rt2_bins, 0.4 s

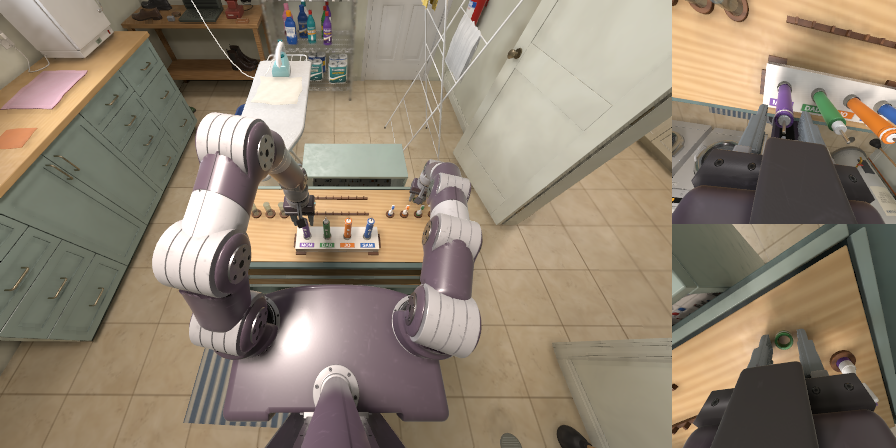R 612 -365 30, 13 -4 -99, -31 -95 -1, 37. L 415 115 170, 0 0 -100, 0 -100 0, 46. Base. Head 0 60. Camera 11 -1 858, 49 0 -87, 0 -100 0

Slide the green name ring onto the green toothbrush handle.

0 127 128 127 128 128 128 201 128 128 128 128 128 128 131 128 128 128 128 128
